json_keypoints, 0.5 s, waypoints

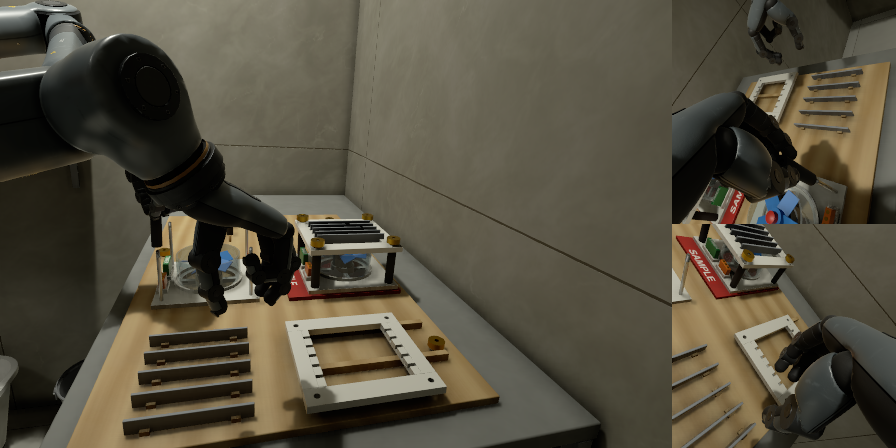R 618 -195 967, 0 0 -100, 90 43 0, 38, tips 17 20 124, 26 74 125, 6 74 124, -13 40 66. L 497 38 998, 0 -1 -100, -71 70 -1, 6, tips 16 -36 123, 25 -59 124, 6 -58 124, -14 -43 56. Base. Camera 602 -574 1171, 27 91 -31, 96 -26 7
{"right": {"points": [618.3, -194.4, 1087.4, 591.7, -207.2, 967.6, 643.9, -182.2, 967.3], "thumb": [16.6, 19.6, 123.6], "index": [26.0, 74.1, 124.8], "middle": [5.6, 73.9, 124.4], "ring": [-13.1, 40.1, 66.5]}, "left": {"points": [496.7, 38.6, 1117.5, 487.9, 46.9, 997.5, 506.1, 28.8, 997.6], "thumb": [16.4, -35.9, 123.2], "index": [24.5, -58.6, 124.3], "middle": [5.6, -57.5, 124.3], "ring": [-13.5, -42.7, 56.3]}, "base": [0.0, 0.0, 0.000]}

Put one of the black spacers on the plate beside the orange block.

{"right": {"points": [618.3, -194.5, 1087.3, 591.9, -207.2, 967.5, 643.8, -182.4, 967.2], "thumb": [16.9, 19.7, 124.1], "index": [25.6, 73.5, 124.8], "middle": [5.6, 74.0, 125.0], "ring": [-13.2, 39.9, 66.4]}, "left": {"points": [501.7, 39.8, 1109.9, 491.4, 44.6, 990.1, 505.6, 30.5, 990.0], "thumb": [17.2, -49.2, 118.9], "index": [23.5, -51.5, 121.8], "middle": [5.6, -50.6, 121.2], "ring": [-13.4, -42.7, 56.2]}}
